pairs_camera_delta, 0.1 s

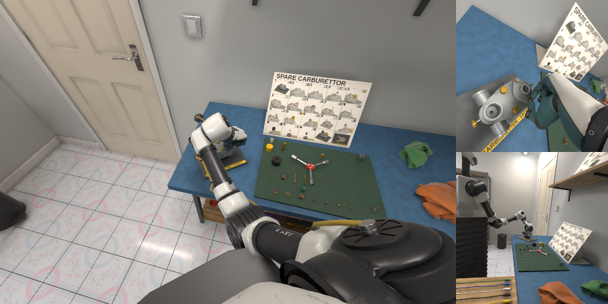R 16 -20 800, -1 65 76, 61 -60 52, 0, tips 17 36 107, 18 57 108, 6 43 73, -10 40 66, -22 39 59. Base. Head -26 49. Camera 694, 0 -65 -76

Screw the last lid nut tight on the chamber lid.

position x=+0 y=+0 z=+1 rotation rx=+0.3 ry=-6.1 rz=-7.2 thumb thumb_x=+1 thumb_y=+0 thumb_z=-1 index index_x=+0 index_y=-1 index_z=-1 middle middle_x=+0 middle_y=+0 middle_z=+1 ring ring_x=+0 ring_y=+0 ring_z=+0 little little_x=+0 little_y=+0 little_z=+0 | base forward=+0 left=+0 turn_left=+0.0 | head pan=+0.1 tilt=+0.0
